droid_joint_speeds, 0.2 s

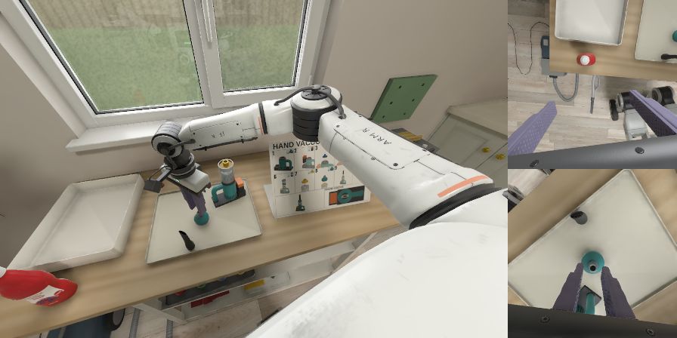R joints 92 12 -103 77 -85 78 124, 504 -30 748, 1 0 -100, 86 51 1, 31. L joints -17 130 31 102 129 -90 29, 397 340 1010, 0 0 -100, 0 -100 0, 128. Torso joints 236. Base. Head -28 43. Camera 143 -40 1210, 64 -35 -68, -48 -88 0

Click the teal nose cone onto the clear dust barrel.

[-0.14, -0.05, -0.06, -0.10, -0.09, -0.11, -0.03, 0.76, 0.00, 0.00, 0.00, 0.00, 0.00, 0.00, 0.00, 0.00, 0.000, 0.000, 0.000, 0.00, 0.00, 0.00]
